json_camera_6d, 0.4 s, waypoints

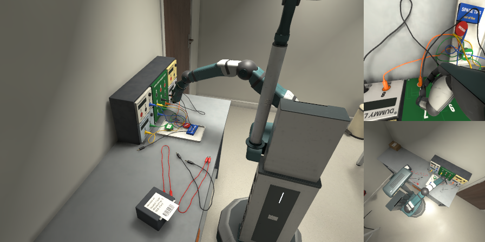R -70 -169 1507, -54 -11 83, -5 99 10, 2, tips 18 34 106, 18 57 108, 7 45 62. Base. Camera 857, 0 -81 -58
{"arm": {"position": [-0.070, -0.169, 1.507], "rotation": [0.841, -0.011, 0.541, -0.053, 0.993, 0.103], "gripper": 0.002, "thumb": [0.018, 0.034, 0.106], "index": [0.018, 0.057, 0.108], "middle": [0.007, 0.045, 0.062]}, "base": [0.000, 0.000, 0.000]}

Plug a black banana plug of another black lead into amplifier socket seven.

{"arm": {"position": [-0.084, -0.173, 1.511], "rotation": [0.842, -0.001, 0.539, -0.064, 0.993, 0.103], "gripper": 0.000, "thumb": [0.018, 0.038, 0.104], "index": [0.019, 0.053, 0.106], "middle": [0.007, 0.045, 0.063]}, "base": [0.000, 0.000, 0.000]}
